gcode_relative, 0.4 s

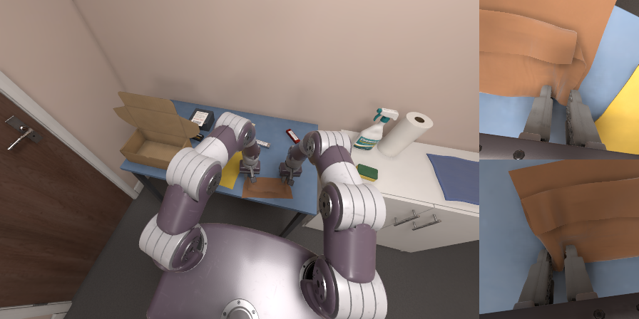R 497 -103 814, 0 0 -100, -20 98 1, 19. L 466 82 814, 0 0 -100, -19 98 0, 20. Base. Camera 12 17 1637, 55 14 -82, 24 -97 0

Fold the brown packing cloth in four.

T1 G91 G1 X-1.0 Y6.0 Z-0.3 A0.1 B0.0 C0.1 S13.8
T2 G91 G1 X0.8 Y-5.5 Z-0.1 A0.0 B-0.2 C0.2 S11.6
